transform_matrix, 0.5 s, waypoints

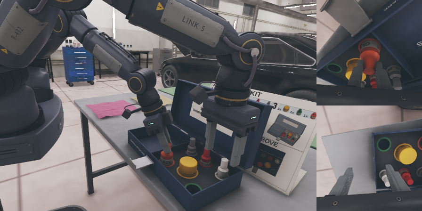R 536 -486 171, 1 0 -100, -14 99 0, 63. L 493 -303 89, 32 -24 -92, 60 80 0, 22. Base. Camera 247 -770 403, 38 87 -32, 92 -39 4
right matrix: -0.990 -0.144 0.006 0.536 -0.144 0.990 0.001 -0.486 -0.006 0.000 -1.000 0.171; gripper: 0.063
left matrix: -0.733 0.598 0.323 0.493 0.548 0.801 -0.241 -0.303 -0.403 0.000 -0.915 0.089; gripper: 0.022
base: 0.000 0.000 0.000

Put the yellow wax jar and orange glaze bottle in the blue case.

left matrix: -0.733 0.598 0.324 0.493 0.547 0.801 -0.242 -0.302 -0.405 0.000 -0.914 0.084; gripper: 0.036
